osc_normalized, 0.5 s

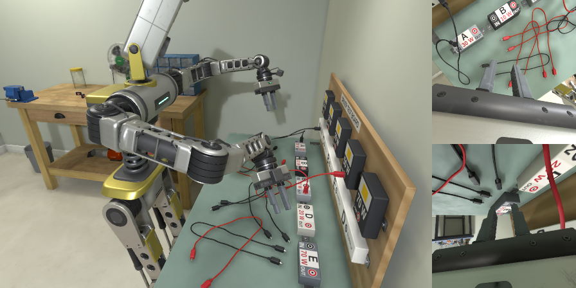R 520 -124 941, 42 -53 -74, 78 62 0, 27. L 452 390 1083, 31 -31 -90, -72 -70 0, 27. Base. Camera 491 -785 1474, -22 87 -44, 97 24 -3

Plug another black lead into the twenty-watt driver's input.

[-0.008, -0.010, -0.121, 0.010, 0.002, -0.092, 0.51, 0.000, 0.000, 0.000, 0.000, 0.000, 0.000, 0.51, 0.000, 0.000, 0.000]
